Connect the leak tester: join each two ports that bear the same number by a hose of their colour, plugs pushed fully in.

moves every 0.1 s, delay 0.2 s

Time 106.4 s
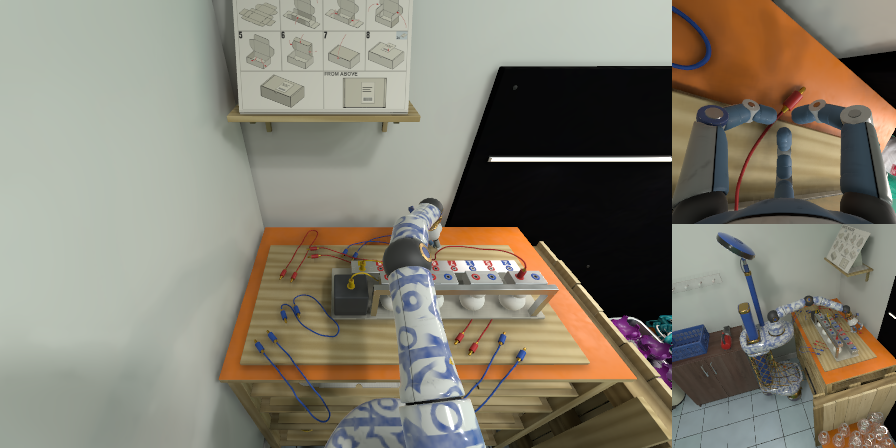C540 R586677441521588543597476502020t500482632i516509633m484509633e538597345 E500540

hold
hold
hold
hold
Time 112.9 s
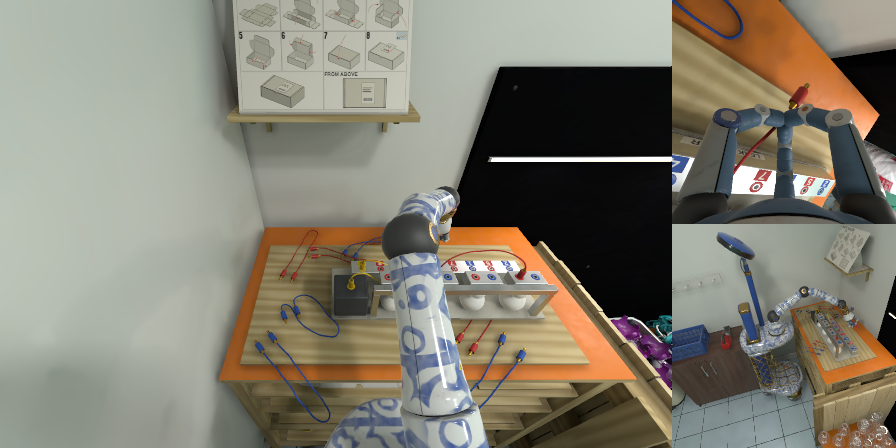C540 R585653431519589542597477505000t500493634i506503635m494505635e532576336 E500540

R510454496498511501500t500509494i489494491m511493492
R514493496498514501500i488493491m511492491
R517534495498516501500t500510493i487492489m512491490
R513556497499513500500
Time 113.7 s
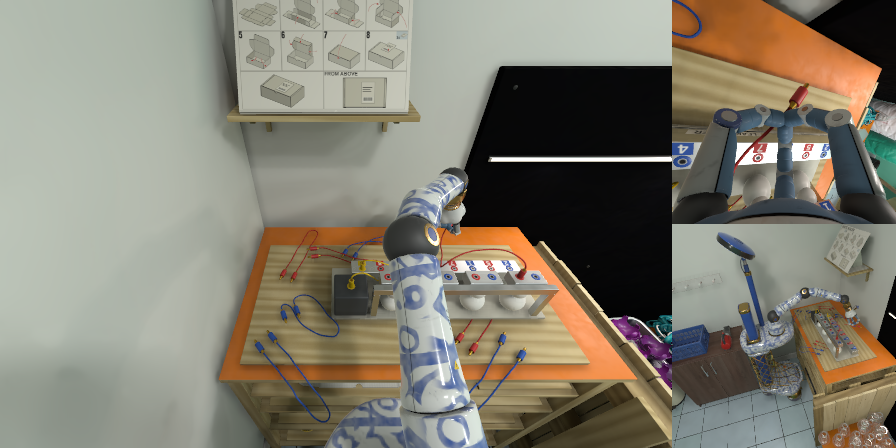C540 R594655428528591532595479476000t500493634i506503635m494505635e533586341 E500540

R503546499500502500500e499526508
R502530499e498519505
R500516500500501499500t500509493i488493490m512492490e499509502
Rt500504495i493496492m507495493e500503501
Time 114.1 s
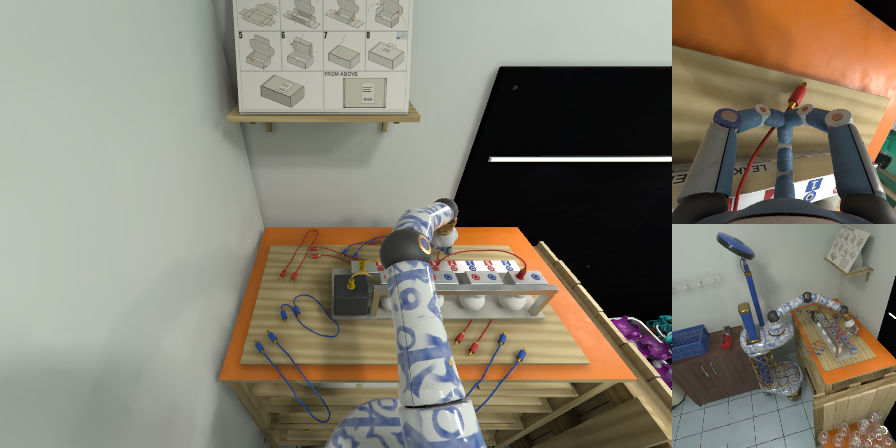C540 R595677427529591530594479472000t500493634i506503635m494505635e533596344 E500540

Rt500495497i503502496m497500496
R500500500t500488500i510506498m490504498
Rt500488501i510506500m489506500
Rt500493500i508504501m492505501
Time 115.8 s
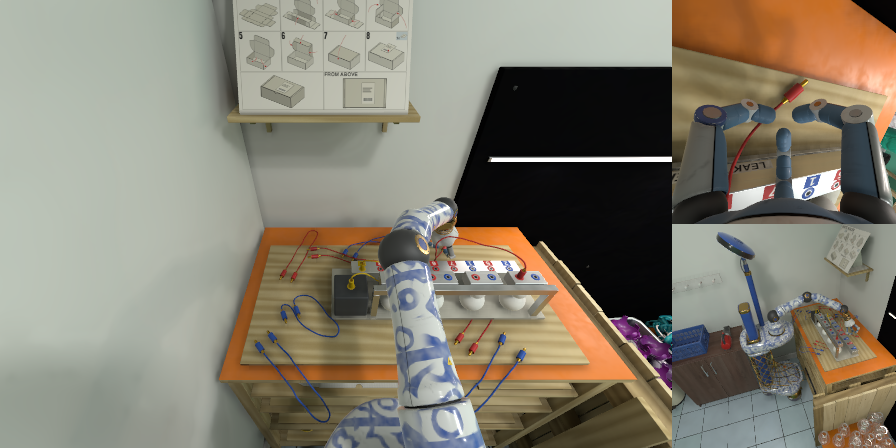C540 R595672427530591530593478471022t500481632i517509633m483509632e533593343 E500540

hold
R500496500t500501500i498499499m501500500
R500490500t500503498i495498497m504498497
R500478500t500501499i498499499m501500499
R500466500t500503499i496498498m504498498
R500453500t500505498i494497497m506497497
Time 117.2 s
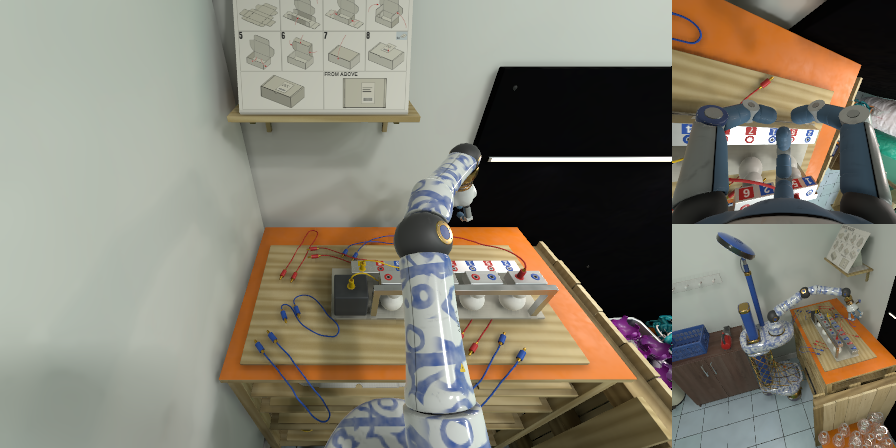C540 R596635428527591532595479477019t500482633i515509633m485508633e538579339 E500540

R500559500
R500556500500499500500
R500553500
R500544500
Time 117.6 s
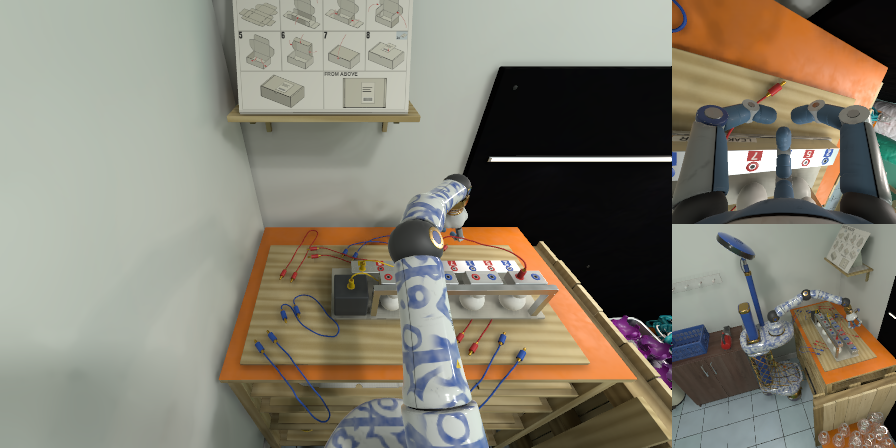C540 R596660429527591532595479478019t500482633i515509633m485508633e536587342 E500540

R500532500
R500520500
R500512499
Re496504501
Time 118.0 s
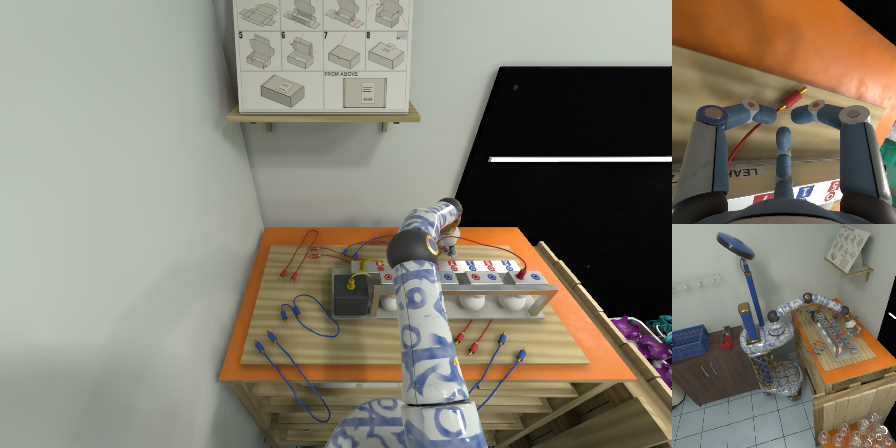C540 R596675429527591532595479478019t500482633i515509633m485508633e537594344 E500540

R500501500
hold
R500500500
hold
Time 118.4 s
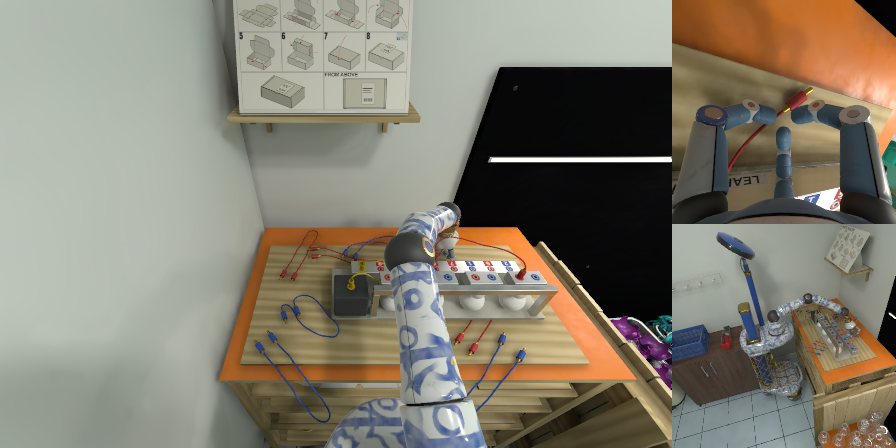C540 R596677429527591532595479478019t500482633i515509633m485508633e536596344 E500540

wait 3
R500502500
R499504500501500499500
R499505500
R499505500
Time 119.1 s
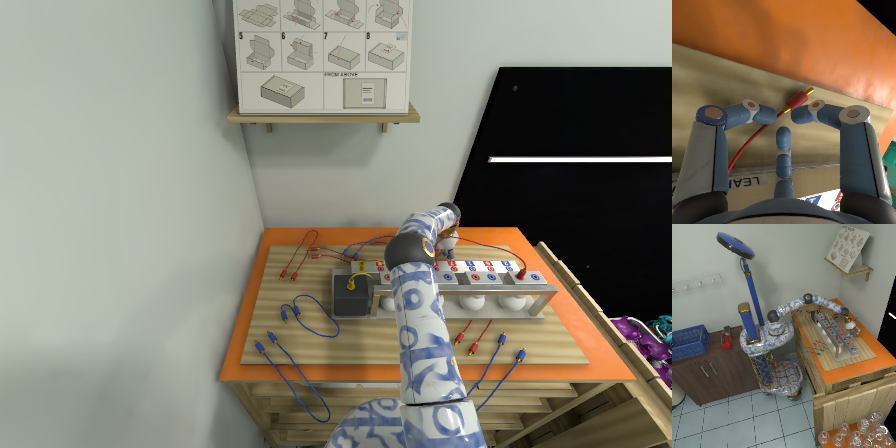C540 R596678429527591533595479478019t500482633i515509633m485508633e536596344 E500540

R500505500
R501504500
R501503500
R500503500
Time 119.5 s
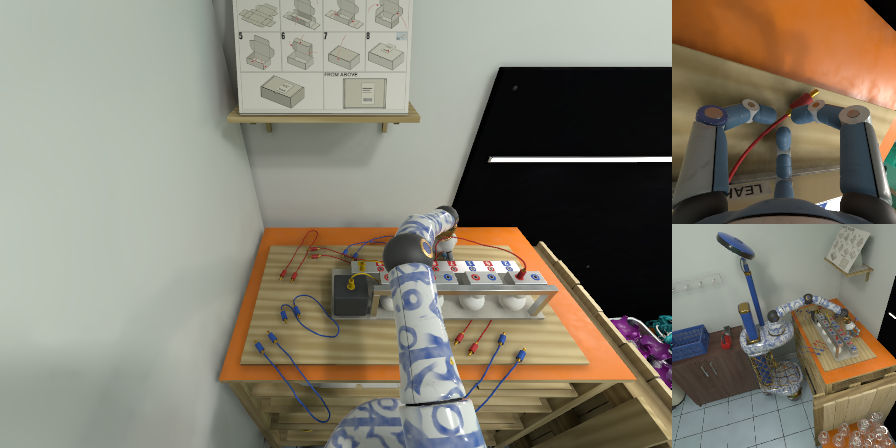C540 R596680429528590533595479478019t500482633i515509633m485508633e536597345 E500540

R500503499
R500504499
R500505500
R500499500
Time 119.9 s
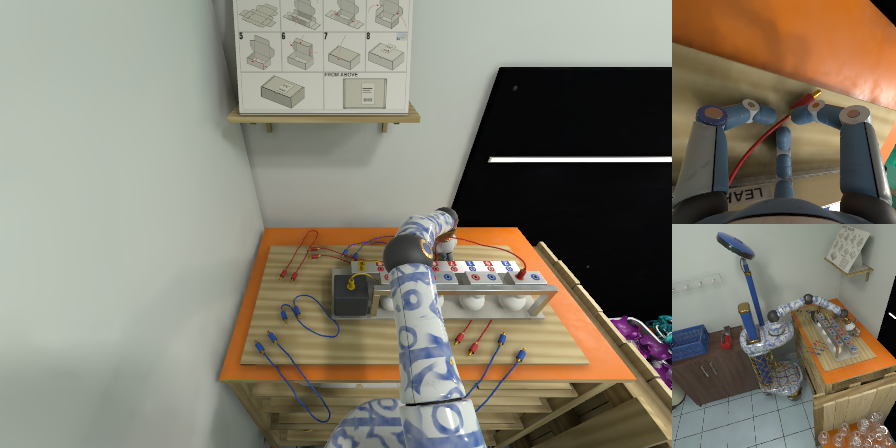C540 R596681429528590533595479478018t500482633i514508632m485508633e536597345 E500540

Ri501501501
hold
hold
hold
hold
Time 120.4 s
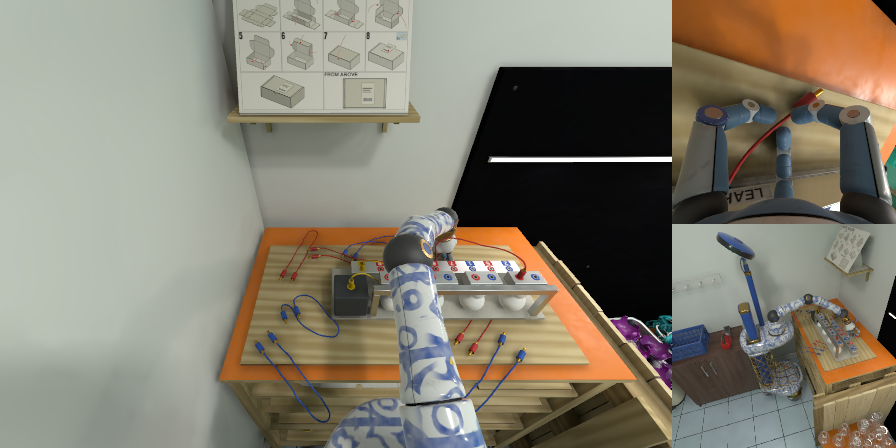C540 R596681429528590533595479478019t500482633i515509633m485508633e536597345 E500540

Rt500505500i496498500m504498500
Rt500502499i497498498m503499498
Rt500504497i494496496m506497496
Rt500499500i499499500m501500500
Rt500502499i497498499m503498499
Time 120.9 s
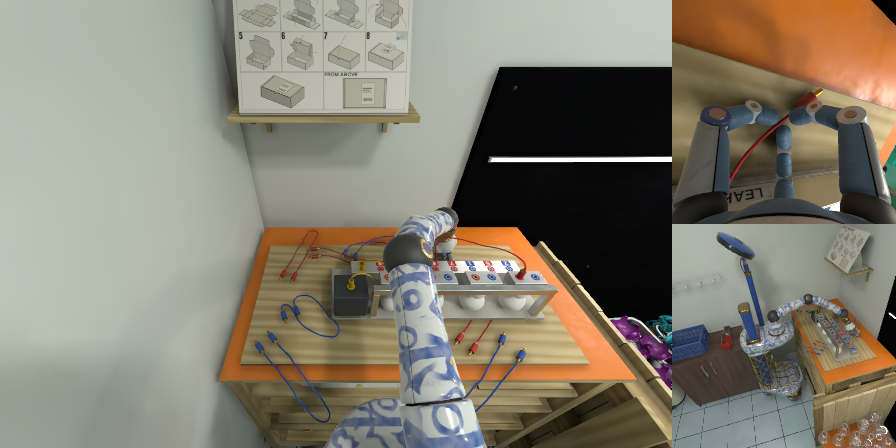C540 R596681429528590533595479478012t500485631i511507631m488507631e536597345 E500540

Rt500504498i495497497m505497497
Rt500499501i501501501m499501501
Rt500500501i499499500m501500500
Rt500499502i503502503m497502503
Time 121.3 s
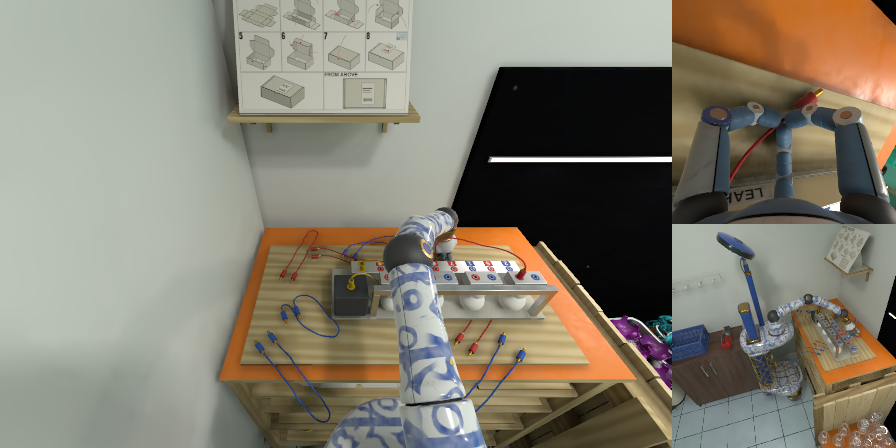C540 R596681429528590533595479478007t500487631i509505630m491505630e536597345 E500540

R500501500
Rt500500501
R500501500
R500501500t500505500i496498500m504498500
Rt500505500
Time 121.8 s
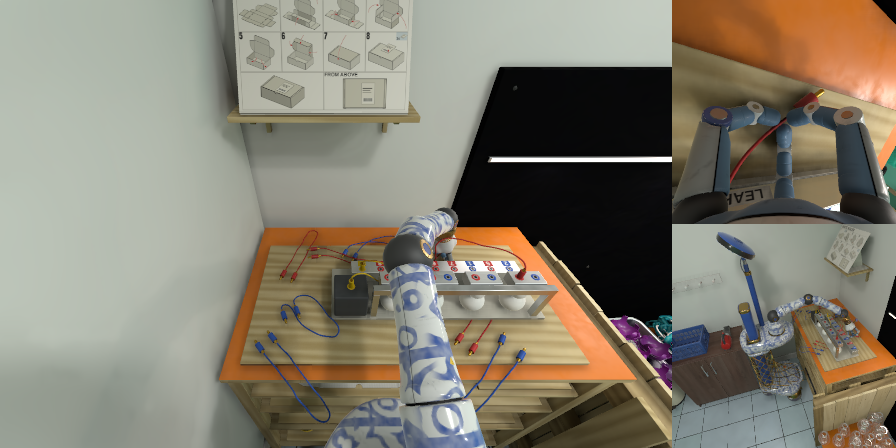C540 R596681429528590533595479478010t500487633i511506632m489507632e536597345 E500540

Rt500505500i496498500m504497500
Rt500505500i496498500m504497500
Rt500505500i496497500m504497500
Rt500506499i496497500m505497499
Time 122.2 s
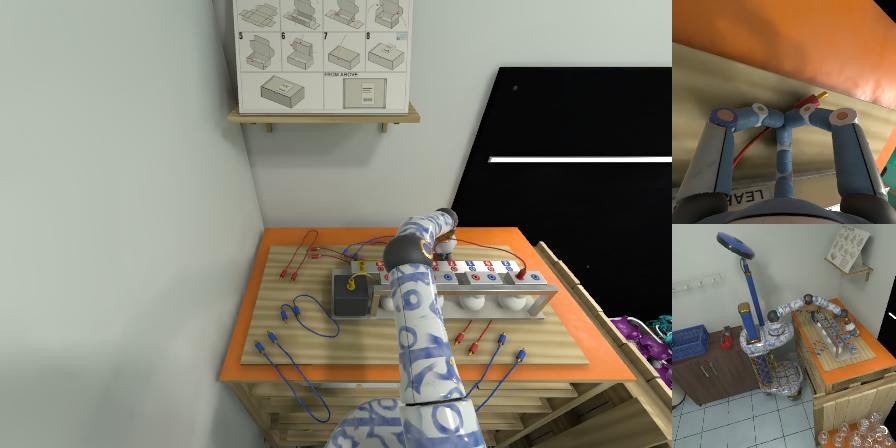C540 R596681429528590533595479478000t500492633i507504633m493504633e536598345 E500540

R501499500t500507499i495497499m506496499
R501497500t500502498i494496498m504497498
R501493500t500506496i494496496m506496496
R500487500t500509493i491494492m509494492
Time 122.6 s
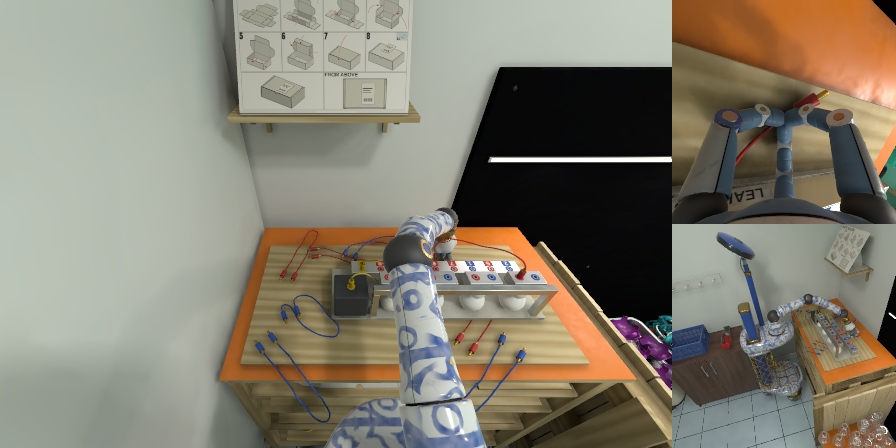C540 R596681429528590533595479478000t500493636i506504635m493505636e536597345 E500540

R499482500t500508495i492496494m508495494
R500481500
R500484500
hold
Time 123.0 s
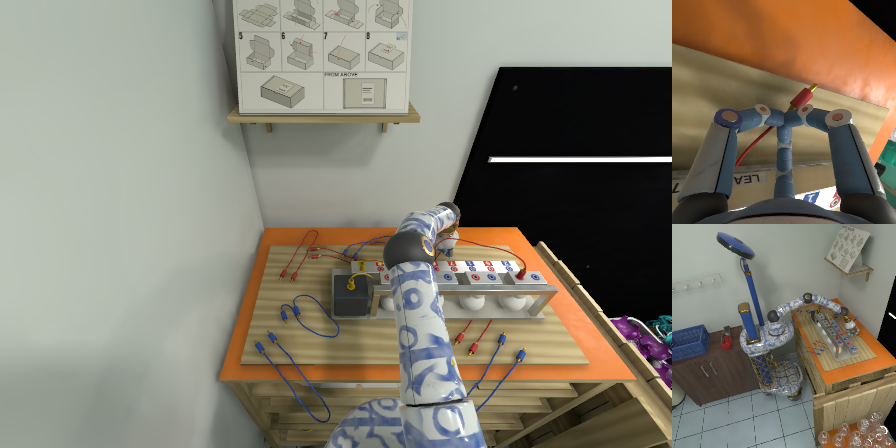C540 R596674428528590533595479478000t500493635i505504635m493504635e535593344 E500540

R500498500
hold
hold
hold
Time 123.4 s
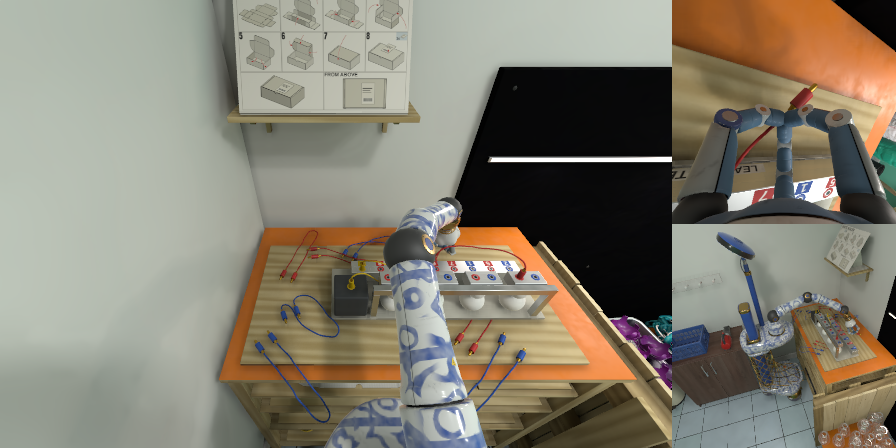C540 R596672429528590533595479478000t500493635i505504635m493505635e535592343 E500540

hold
hold
R500490499500501501500
R501478498501502502500
R503462497501505504500
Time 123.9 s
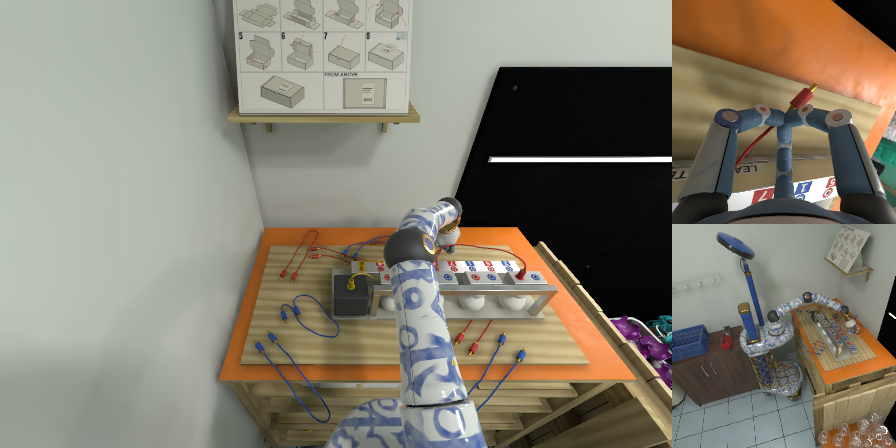C540 R596672428527590533595479478000t500493635i505504635m493505635e535592343 E500540

R504449496502507505500
R505442495502507506500
R505441495502508507500
R507441494502511509500t500508494i492495494m509494493
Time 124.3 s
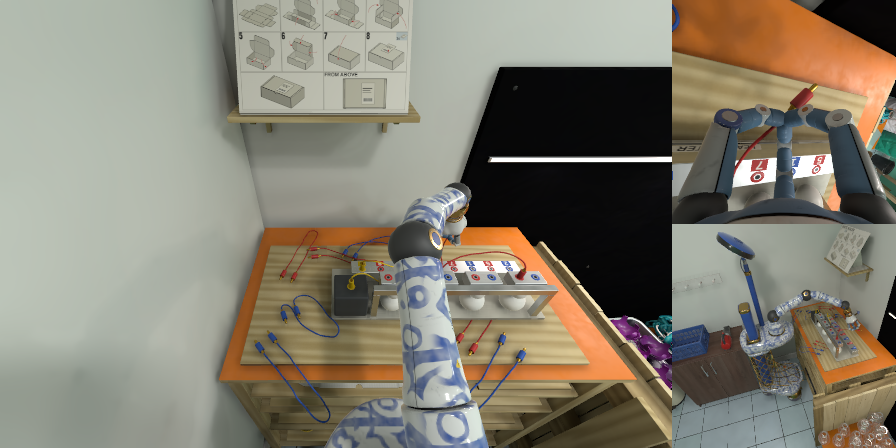C540 R597653427524591533594486470000t500493635i505504635m493505635e538582339 E500540

R509443491503514512500t500509494i491494493m510494492e521487492
R513453487504521517500t500510493i490494492m511493491
R517465483504527522500i489493491m512493490
R519484482503530524500t500511492i489493490m512492489
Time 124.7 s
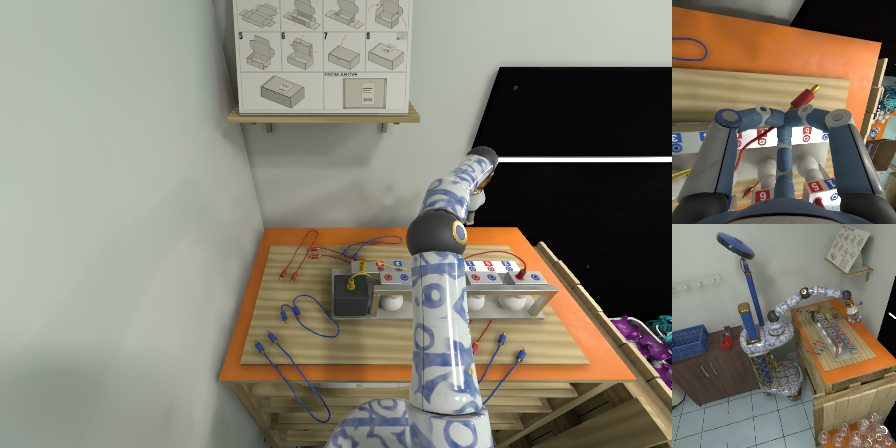C540 R601628424516593533588502452000t500494635i505504635m493505635e547576336 E500540

R519501482502530525500i488492490m513492489
R518512482500530525500
R518517481499531525500t500510492i490493491m512492490
R518520481497531525500i489493490
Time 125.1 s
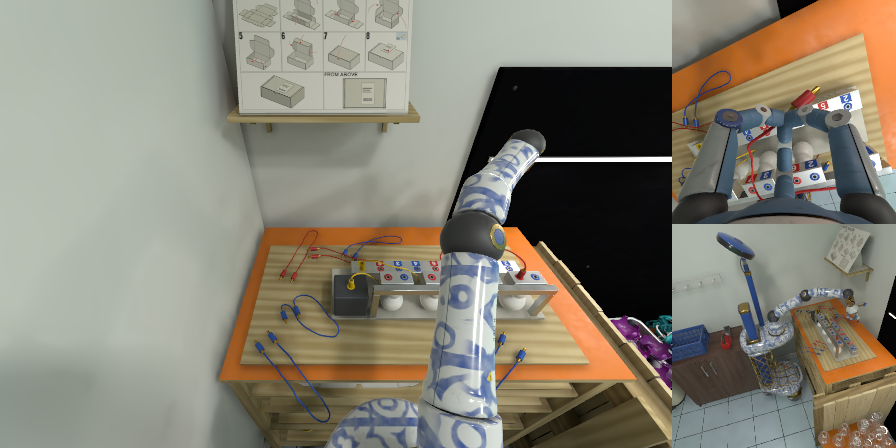C540 R608623416497594533552529420000t500494635i505504634m493505635e561576333 E500540

R518523481495530525500t500511492m513492489
R519530482493528524500
R517537483493526522500
R511539488495518515500
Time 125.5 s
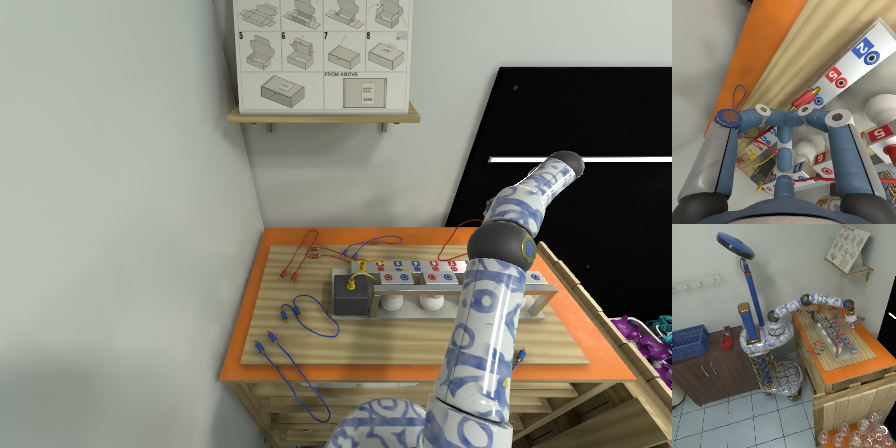C540 R615633408477592533498533406000t500494635i505504634m493505635e573582331 E500540

R505535494497509508500t500510492i490493491m511492490
R502524497t500508494i493495494m509494493
R501514499t500507495i493495495m508494494e497506504
R499505500
